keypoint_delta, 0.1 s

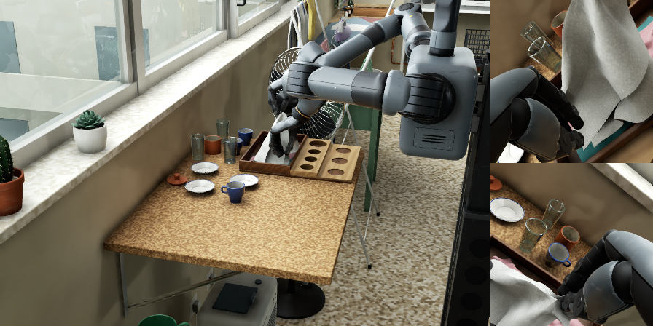R 119 625 1956, -1 100 -9, -97 1 23, 0, tips 14 39 123, 24 49 124, 6 51 126, -13 48 121. L 132 727 1830, 3 100 -4, 94 -4 -33, 2, tips 16 -38 123, 24 -56 125, 6 -56 125, -13 -56 121. Base. Camera 794, 0 39 92, 100 0 0

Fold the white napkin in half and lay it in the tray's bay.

R500500500t507534483i498481490m500486492r500500500 L499514503504500499496501502t500501500i500500499m500500500r500499500 B500500500
